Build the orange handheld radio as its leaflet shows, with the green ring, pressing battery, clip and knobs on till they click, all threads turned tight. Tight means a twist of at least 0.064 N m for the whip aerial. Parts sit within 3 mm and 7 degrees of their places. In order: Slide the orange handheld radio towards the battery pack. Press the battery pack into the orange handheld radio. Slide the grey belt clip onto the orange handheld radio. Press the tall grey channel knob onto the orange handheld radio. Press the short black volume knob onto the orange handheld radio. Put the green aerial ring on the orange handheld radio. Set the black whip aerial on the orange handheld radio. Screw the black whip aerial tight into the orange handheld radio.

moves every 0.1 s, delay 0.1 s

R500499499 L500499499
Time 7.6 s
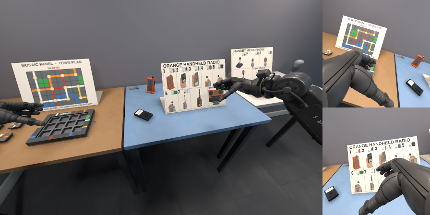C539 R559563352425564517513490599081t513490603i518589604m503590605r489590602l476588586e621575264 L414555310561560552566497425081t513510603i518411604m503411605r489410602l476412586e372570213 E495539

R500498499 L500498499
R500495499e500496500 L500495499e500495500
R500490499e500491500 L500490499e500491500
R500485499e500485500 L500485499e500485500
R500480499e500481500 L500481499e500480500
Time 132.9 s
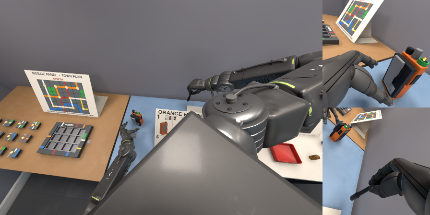C557 R540626355494596526410484540000t513532605i520543605m505546605r492536547l481536542e603537299 L453669323536556575590500456075t513505605i520418606m505417605r492466555l482467550e437622212 E455557

R428483485497473496500e470492552
R427484484495470496500e466500553
R429485483494466497500
R432485482493463498500
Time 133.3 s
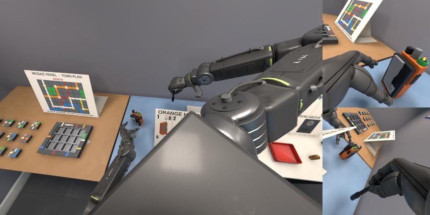C557 R514620350493597521401491511000t513532605i520543605m505546605r492536547l481536542e595537314 L453669323536556574590500456075t513505605i520418606m505417605r492466555l482467550e437622212 E455557

R437484482492461499500
R441485483492461499500
R445487484492461499500t499512495i499496498m500494497
R447490485492462499500
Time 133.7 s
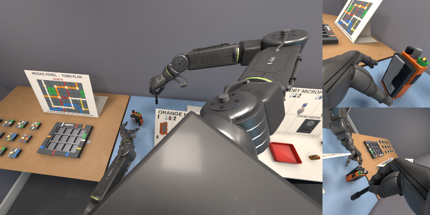C557 R489615344489599506409493460000t513532605i520543605m505546605r492536547l481536542e579555333 L453669323536556574590500456076t513505605i520417606m505417605r492466555l482467550e437622212 E455557

R449495485493466500500
R452501485494471500500
R462512487496482500500
R473519490
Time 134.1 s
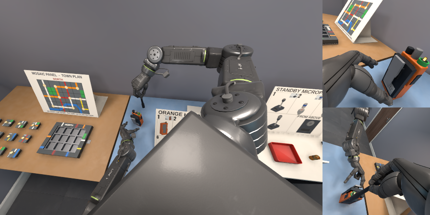C557 R473614339490599493429488430000t513533604i520543605m506547605r492536547l481536542e562566340 L454669323536556574590500456076t513505605i520417606m505417605r492466555l482467550e437622212 E455557

R486516493500498500500
R495508496
hold
hold
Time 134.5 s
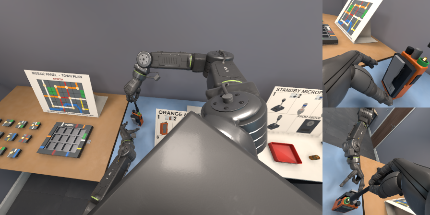C557 R466619337491599491435487425000t513533604i520543605m506547605r492536547l481536542e554572342 L454669323536556574590500456076t513505605i520417606m505417605r492466555l482467550e438622212 E455557

hold
hold
hold
L506499509t500498500i500500499m500502500
L512500520501499500500i500501499e512498523
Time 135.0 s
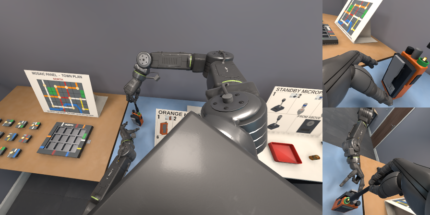C557 R466619337491599491435487425000t513533604i520543605m506547605r492536547l481536542e554572342 L454669323536556574590500456076t513505605i520417606m505417605r492466555l482467550e437622212 E455557

L514502525i500500499
L513505523500499500500i500498498
L511508518i500497498e513494526
L508508515i500495498e508492525
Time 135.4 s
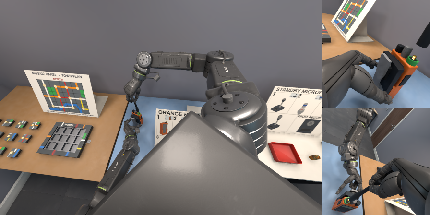C557 R466619337491599491435487425000t513533604i520543605m506547605r492536547l481536542e554572342 L458670331536556575590500457071t513503605i520421607m505419605r492466555l482467550e442621220 E455557

L505506508t500496501m500503500e504493518
Lt500489501i500498499m500506500r500500498l500499498e501496510
Lt500482501i500503501m500509500l501500498
Rt500512496i499497499m499492496 Lm500507500r500500498l501500498
